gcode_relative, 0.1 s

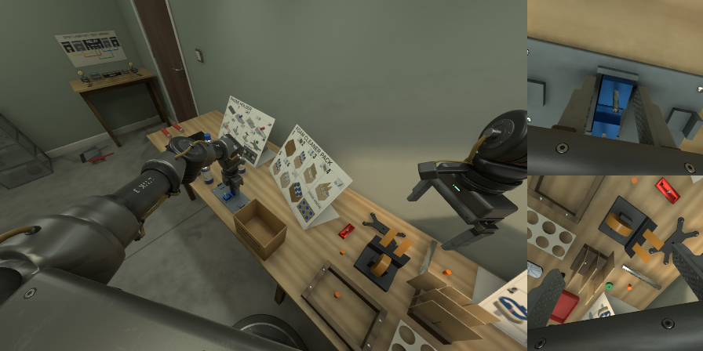R 421 -290 376, 0 0 -100, 97 26 0, 110. L 652 303 30, 0 0 -100, -54 -84 0, 39. Base. Camera 129 20 726, 68 17 -71, 24 -97 0

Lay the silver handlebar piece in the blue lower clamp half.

T1 G91 G1 X1.4 Y-4.5 Z-1.0 A0.0 B0.0 C-6.0 S70.0
T2 G91 G1 X-3.3 Y0.0 Z9.1 A0.0 B0.0 C0.5 S39.3
